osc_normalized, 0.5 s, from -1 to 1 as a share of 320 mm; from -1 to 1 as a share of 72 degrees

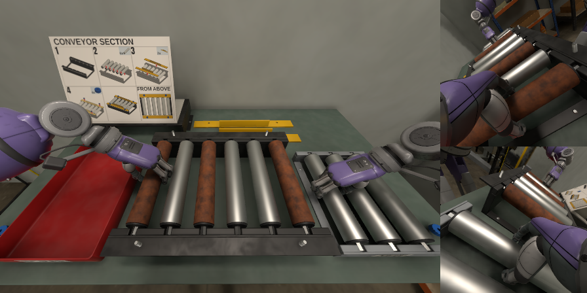R 380 -326 37, -1 0 -100, -1 100 0, 52, tips 15 14 124, 23 80 125, 6 80 125, -10 40 66. L 405 192 78, 0 0 -100, 0 100 0, 51, tips 15 -13 124, 24 -80 126, 6 -80 125, -10 -40 66. Base. Head 0 47. Camera 184 0 448, 68 0 -73, 0 -100 0

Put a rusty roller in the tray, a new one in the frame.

[0.008, 0.000, 0.000, 0.000, 0.000, 0.000, 0.50, 0.016, 0.147, -0.060, -0.006, -0.072, -0.017, -0.002, -0.069, -0.025, 0.001, -0.001, -0.009, 0.000, 0.000, 0.000, 0.000, 0.000, 0.000, 0.51, 0.016, -0.144, -0.061, -0.009, 0.072, -0.020, -0.003, 0.067, -0.025, 0.000, 0.000, -0.008, 0.000, 0.000, 0.000, 0.000, 0.000]
